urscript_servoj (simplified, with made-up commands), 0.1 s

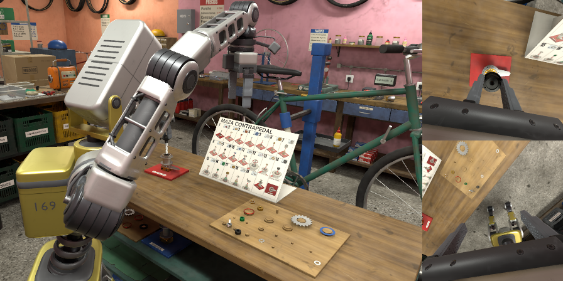R joints 150 -13 -132 38 -16 112 -138, 403 27 497, 0 0 -100, 0 -100 0, 110. L joints 77 101 -69 68 -92 84 3, 290 717 192, 21 15 -97, 57 -82 0, 33. Torso joints 405. Base. Camera 117 -815 661, 24 92 -31, 97 -24 3
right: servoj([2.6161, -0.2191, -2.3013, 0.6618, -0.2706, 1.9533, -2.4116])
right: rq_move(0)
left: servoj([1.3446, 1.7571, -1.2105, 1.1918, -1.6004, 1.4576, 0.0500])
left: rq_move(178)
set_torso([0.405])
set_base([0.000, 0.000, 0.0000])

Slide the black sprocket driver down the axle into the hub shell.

left: servoj([1.3240, 1.7665, -1.2596, 1.2046, -1.5697, 1.3951, 0.0566])
left: rq_move(201)
set_base([0.000, 0.000, -0.0001])
